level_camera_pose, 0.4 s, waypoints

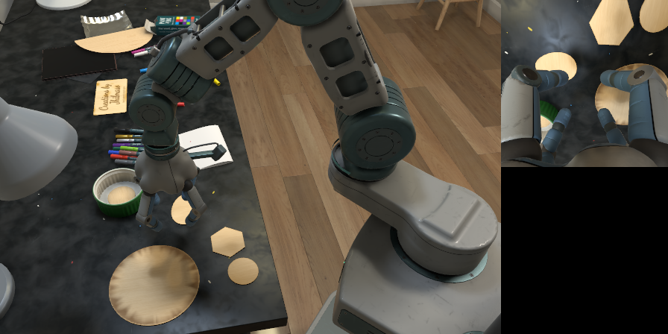R -145 680 554, -1 100 0, -54 -1 -84, 70, tips 0 -44 157, 44 0 157, 0 44 157, -44 0 157. Camera 760, 1 71 70, 100 -1 0
R464670388499600500446499416070t500500500i500500500m500500500r500500500

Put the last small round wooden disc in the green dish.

R495678367500600500450500414070
